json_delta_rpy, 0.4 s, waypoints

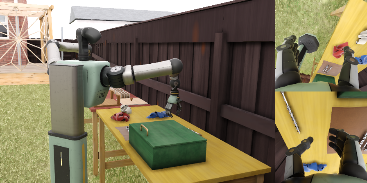R 518 -450 134, 0 0 -100, -77 64 0, 44, tips 0 -32 145, 23 30 146, 0 30 147, -23 30 146. L 536 342 293, -1 0 -100, 87 -50 -1, 126, tips 0 76 145, 23 -74 147, 0 -74 147, -23 -74 147. Base. Camera -1249 -1018 634, 88 43 -18, 44 -90 1

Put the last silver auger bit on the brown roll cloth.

{"right": {"position": {"x": 53.1, "y": -109.1, "z": -32.8}, "rotation": {"roll": -0.5, "pitch": -0.3, "yaw": 2.0}, "thumb": {"thumb_x": 0.0, "thumb_y": -0.2, "thumb_z": -0.1}, "index": {"index_x": 0.0, "index_y": 0.1, "index_z": -0.1}, "middle": {"middle_x": 0.0, "middle_y": 0.7, "middle_z": -0.1}, "ring": {"ring_x": 0.0, "ring_y": 0.1, "ring_z": -0.1}}, "left": {"position": {"x": -0.2, "y": 0.2, "z": -0.2}, "rotation": {"roll": -0.1, "pitch": 0.0, "yaw": 0.0}}, "base": {"forward": 0.1, "left": 0.1, "turn_left": 0.0}}
